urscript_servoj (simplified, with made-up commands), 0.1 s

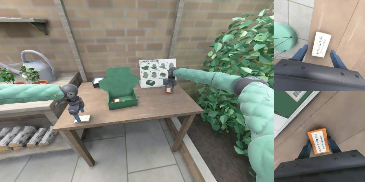R joints 86 49 -98 72 -89 79 -132, 926 -471 815, 0 0 -100, -42 -91 0, 53. L joints 110 58 -126 119 -90 70 -30, 662 312 854, 0 2 -100, 100 2 0, 76. Torso joints 607. Base. Head -9 34. Camera 151 -13 1384, 81 -12 -57, -15 -99 0
right: servoj([1.5074, 0.8562, -1.7114, 1.2553, -1.5556, 1.3723, -2.3041])
right: rq_move(133)
left: servoj([1.9273, 1.0083, -2.1912, 2.0819, -1.5793, 1.2145, -0.5263])
left: rq_move(80)
set_torso([0.607])
set_base([0.000, 0.000, 0.0000])
set_head([-0.1492, 0.5991])

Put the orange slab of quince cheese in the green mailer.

right: servoj([1.5075, 0.8557, -1.7114, 1.2543, -1.5549, 1.3733, -2.3048])
right: rq_move(140)
set_base([0.000, 0.000, 0.0003])
set_head([-0.1477, 0.5996])
